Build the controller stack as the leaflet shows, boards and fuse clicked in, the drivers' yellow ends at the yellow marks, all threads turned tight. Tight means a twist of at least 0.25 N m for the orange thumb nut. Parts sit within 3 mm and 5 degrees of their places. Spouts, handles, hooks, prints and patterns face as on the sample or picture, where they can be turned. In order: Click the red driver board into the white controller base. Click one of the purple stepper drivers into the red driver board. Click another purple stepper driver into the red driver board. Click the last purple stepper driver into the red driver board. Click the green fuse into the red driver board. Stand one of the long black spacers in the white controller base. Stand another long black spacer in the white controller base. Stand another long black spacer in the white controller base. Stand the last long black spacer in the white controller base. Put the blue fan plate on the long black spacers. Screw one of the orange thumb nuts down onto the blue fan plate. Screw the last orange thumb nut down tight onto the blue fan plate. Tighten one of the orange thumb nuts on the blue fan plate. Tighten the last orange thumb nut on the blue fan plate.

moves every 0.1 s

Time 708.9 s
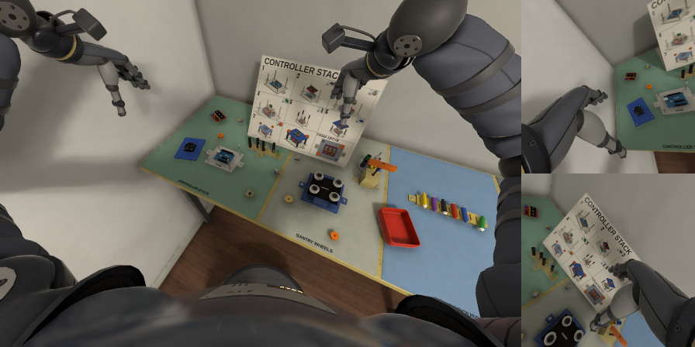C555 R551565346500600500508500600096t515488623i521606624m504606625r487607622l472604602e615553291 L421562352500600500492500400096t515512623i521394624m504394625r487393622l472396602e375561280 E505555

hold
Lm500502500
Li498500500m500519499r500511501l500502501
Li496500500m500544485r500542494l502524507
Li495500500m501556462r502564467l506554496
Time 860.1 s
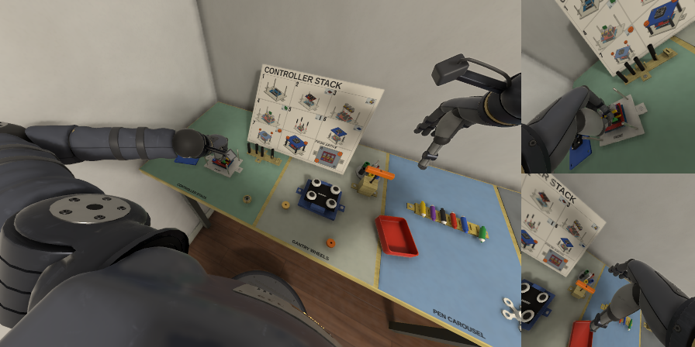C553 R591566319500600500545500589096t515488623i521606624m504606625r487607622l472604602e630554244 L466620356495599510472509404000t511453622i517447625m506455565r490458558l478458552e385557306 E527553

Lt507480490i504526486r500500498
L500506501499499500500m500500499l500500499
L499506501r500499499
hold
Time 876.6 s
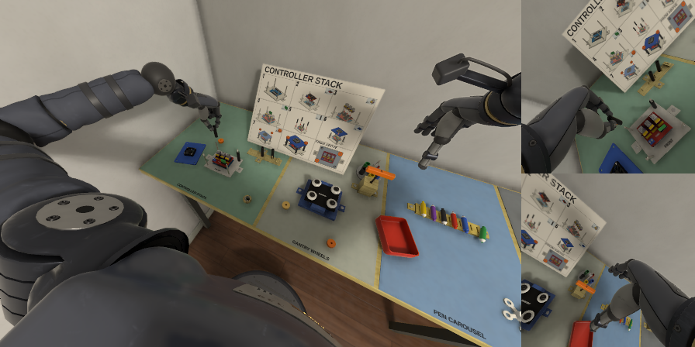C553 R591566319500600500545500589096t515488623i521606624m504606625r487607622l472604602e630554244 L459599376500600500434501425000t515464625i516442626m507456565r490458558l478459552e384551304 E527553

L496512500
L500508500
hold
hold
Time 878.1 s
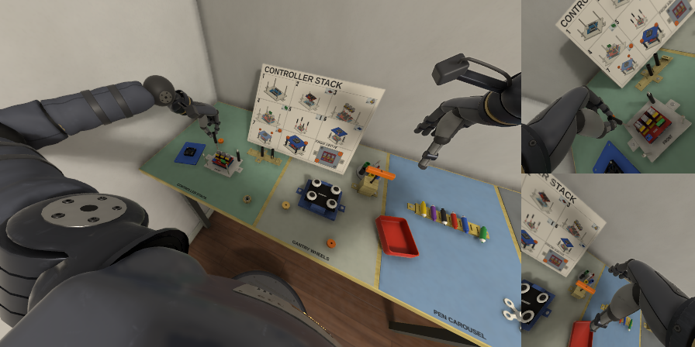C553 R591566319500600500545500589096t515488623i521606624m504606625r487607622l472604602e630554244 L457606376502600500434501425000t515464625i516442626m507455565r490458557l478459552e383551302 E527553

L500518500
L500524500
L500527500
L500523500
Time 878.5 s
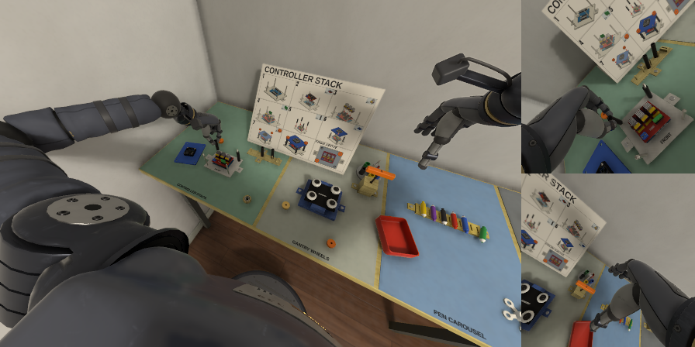C553 R591566319500600500545500589096t515488623i521606624m504606625r487607622l472604602e630554244 L457617376502600500434501425000t515464625i516442626m507455565r490458557l478459552e384553303 E527553

L500514500
L500508499
hold
L500501500
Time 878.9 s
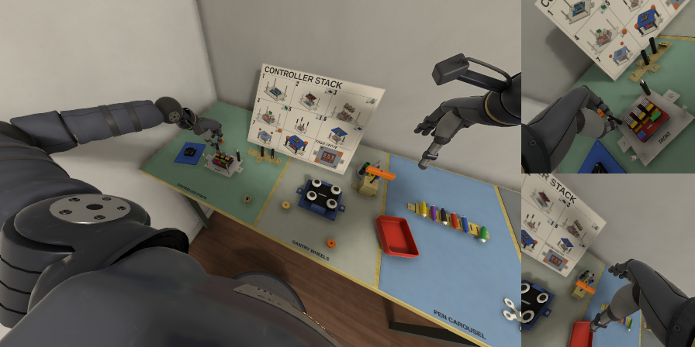C553 R591566319500600500545500589096t515488623i521606624m504606625r487607622l472604602e630554244 L457620376502600500434501425000t515464625i516442626m507455565r490458557l478459552e384554304 E527553

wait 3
L500500500t501496499i501504499
Lt500499500i500501500
L500495500t500502500i500499500
L501489499t500503500i499497500
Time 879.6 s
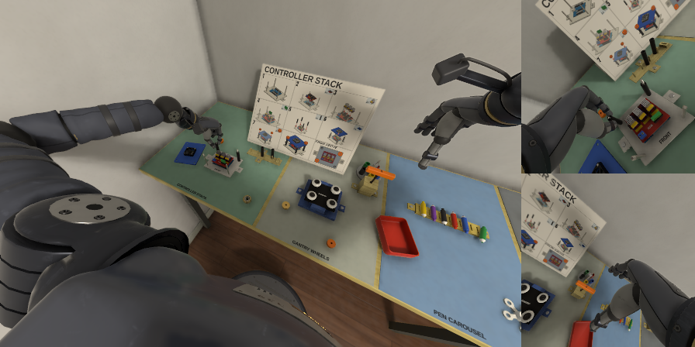C553 R591566319500600500545500589096t515488623i521606624m504606625r487607622l472604602e630554244 L457619376502600500434501425003t515466625i516441626m507455565r490458557l478459552e384554304 E527553

L504483499t500504500i499496500
L509480499500499500500t500507500i499494500m500500502r500500502l500500502
L521481498t500505500i500496500
L533484497500498501500t500503499m500502505r500502506l501502505
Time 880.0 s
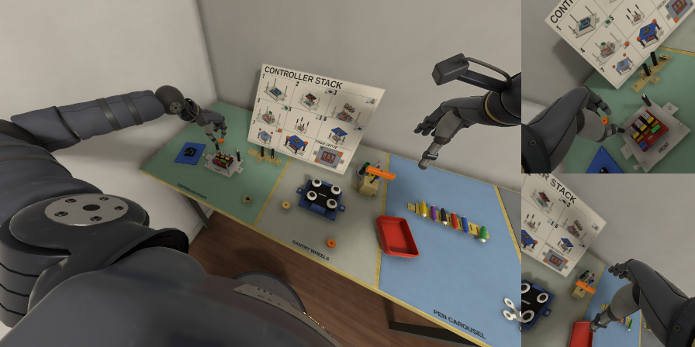C553 R591566319500600500545500589096t515488623i521606624m504606625r487607622l472604602e630554244 L464611375502600500434501425011t515472625i515435626m507455567r490458559l478459554e385554305 E527553

L544488496500497501500m500502505r500501504e519519524
L549491496500497501500m499500503r500500504l500500503
L552494495500497500500m499500502r500500502l500500502
L552496494500497500500m500500502r500500502l500500502
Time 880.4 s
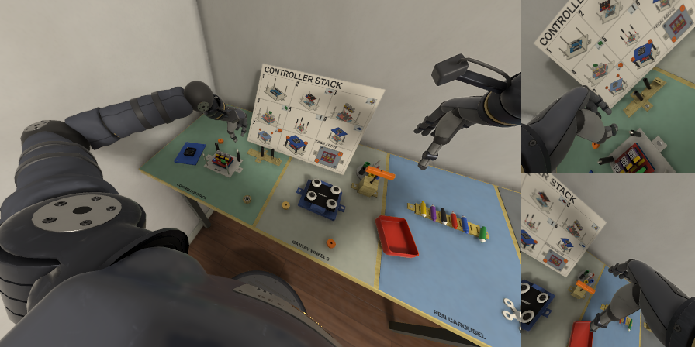C553 R591566319500600500545500589096t515488623i521606624m504606625r487607622l472604602e630554244 L484608373501600500438501421011t515472624i515435626m506457571r490459564l478460558e395563316 E527553

L549499495500497500500t500499500m500500502
L545503495500497501500m500500502r500500502
L535508496m500500502r500501501l500500501
L524512497500499500500m500500502r500501501
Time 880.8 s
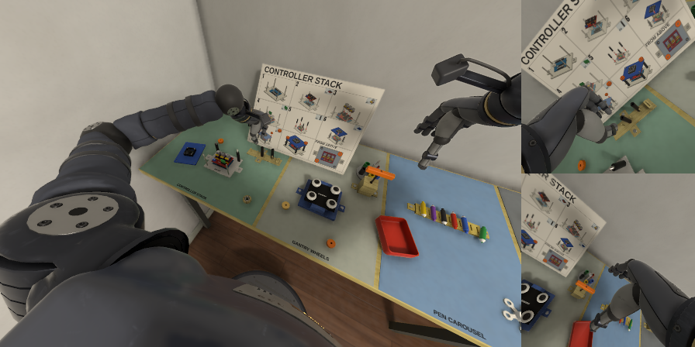C553 R591566319500600500545500589096t515488623i521606624m504606625r487607622l472604602e630554244 L501610371500600500441500419010t515471624i515435626m506457573r490459566l478461559e409572326 E527553

L512513499
L504512499m500499501
L500508500
hold
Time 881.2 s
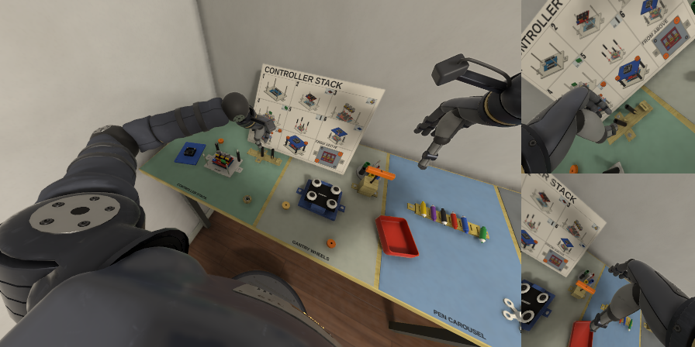C553 R591566319500600500545500589096t515488623i521606624m504606625r487607622l472604602e630554244 L504614371500600500441500419010t515471624i515435626m506456574r490460566l478461560e412575327 E527553

hold
hold
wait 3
L500501500
L500503500
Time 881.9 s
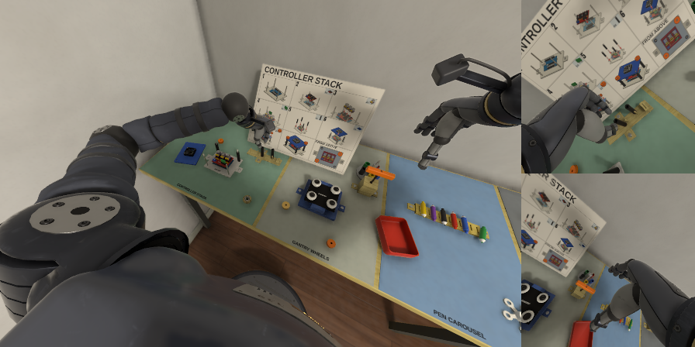C553 R591566319500600500545500589096t515488623i521606624m504606625r487607622l472604602e630554244 L503614371500600500441500419010t515471624i515435626m506456574r490460566l478461560e412575327 E527553

L500507499
L500511499
L500512500
L500511500
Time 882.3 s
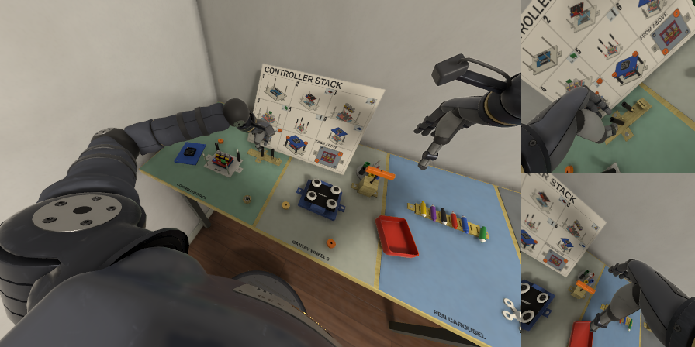C553 R591566319500600500545500589096t515488623i521606624m504606625r487607622l472604602e630554244 L503618371500600500441500419010t515471624i515435626m506456574r490460566l478461560e412576326 E527553

L500508500e500499500
L500505500
hold
L500501500
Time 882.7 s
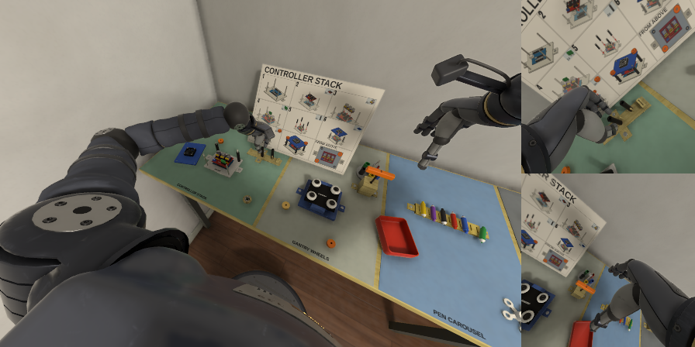C553 R591566319500600500545500589096t515488623i521606624m504606625r487607622l472604602e630554244 L503620371500600500441500419010t515471624i515435626m506456574r490460566l478461560e412576326 E527553

hold
hold
Lt500497500i500506499
Lt499496500i500507499
Lt500496500
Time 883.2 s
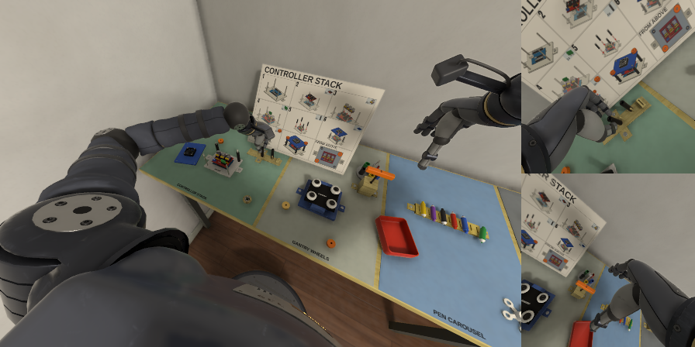C553 R591566319500600500545500589096t515488623i521606624m504606625r487607622l472604602e630554244 L503621371500600500441500419006t515469624i515439625m506456574r490460566l478461560e412576326 E527553

Lt500496500i501504500
Lt500496500i500504500
Lt500496500
Lt500497499i500503499m500500499
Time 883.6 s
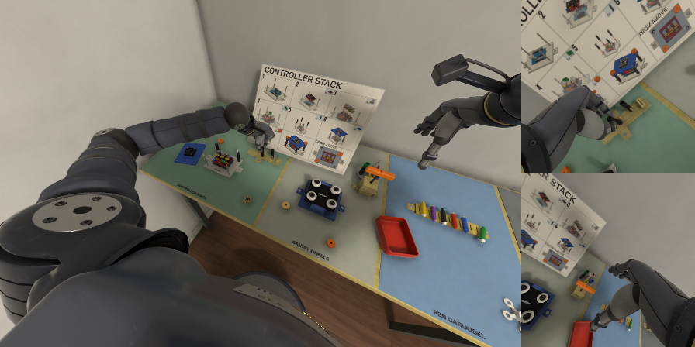C553 R591566319500600500545500589096t515488623i521606624m504606625r487607622l472604602e630554244 L503620371500600500441500419002t515466625i516442626m506456574r490460566l478461560e412576326 E527553

Lt501494498i501506498m500500497r500500497l501500497
L500499500
L500495500t501492498i501508498m500500497r500500497
L499488500m500500497r500500497l501500498
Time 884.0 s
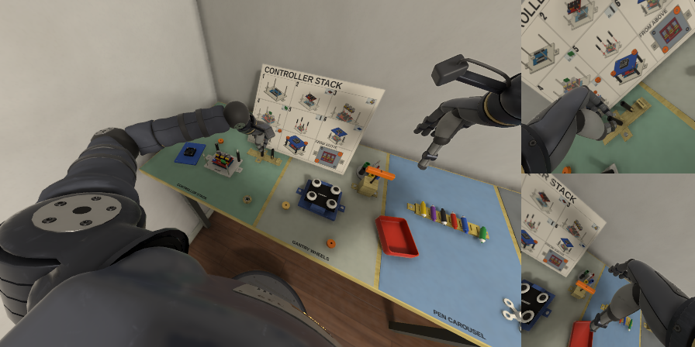C553 R591566319500600500545500589096t515488623i521606624m504606625r487607622l472604602e630554244 L503619371500600500441500419001t515465624i516443626m506456571r490460563l479461557e412576326 E527553

L498478499m500500497r500500497l500500498
L495470498500499500500m500500497l500500498
L485466496500497500500m500500497r500500497l500500498
L473468494500497500500
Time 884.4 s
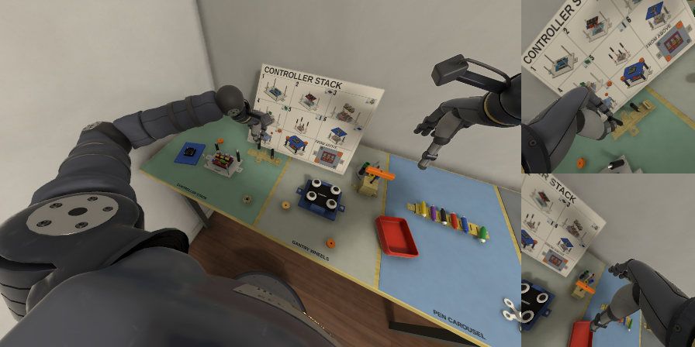C553 R591566319500600500545500589096t515488623i521606624m504606625r487607622l472604602e630554244 L499607370500600500443500418001t515465624i516443626m507456568r491460559l479461554e409572326 E527553

L461474492500497500500m500500497r500499498l500499498
L454481490500496500500
L450488488499496500500
L450491488499496500500m500500499r499499499l500499499
